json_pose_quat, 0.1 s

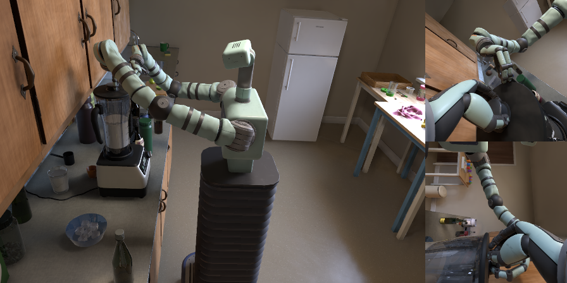R 487 -61 519, 47 61 -63, -49 78 39, 3, tips 11 32 104, 18 47 105, 4 47 105. L 529 -5 523, 2 -3 -100, -10 99 -4, 27, tips 14 -21 104, 18 -57 104, 4 -64 105. Base. Camera 212 1310 1036, -7 -86 -50, -100 4 7
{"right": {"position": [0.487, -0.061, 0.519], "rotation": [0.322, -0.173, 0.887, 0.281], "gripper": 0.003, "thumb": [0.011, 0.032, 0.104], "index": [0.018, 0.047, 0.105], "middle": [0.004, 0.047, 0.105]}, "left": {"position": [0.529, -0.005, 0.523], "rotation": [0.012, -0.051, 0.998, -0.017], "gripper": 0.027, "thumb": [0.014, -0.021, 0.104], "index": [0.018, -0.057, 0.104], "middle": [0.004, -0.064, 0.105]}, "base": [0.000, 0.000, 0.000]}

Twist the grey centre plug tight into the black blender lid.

{"right": {"position": [0.490, -0.062, 0.515], "rotation": [0.319, -0.172, 0.889, 0.280], "gripper": 0.013, "thumb": [0.019, 0.022, 0.106], "middle": [0.004, 0.048, 0.105]}, "left": {"position": [0.532, -0.005, 0.521], "rotation": [0.011, -0.053, 0.998, -0.015], "gripper": 0.012, "thumb": [0.012, -0.029, 0.102], "index": [0.018, -0.054, 0.104], "middle": [0.003, -0.057, 0.103]}}
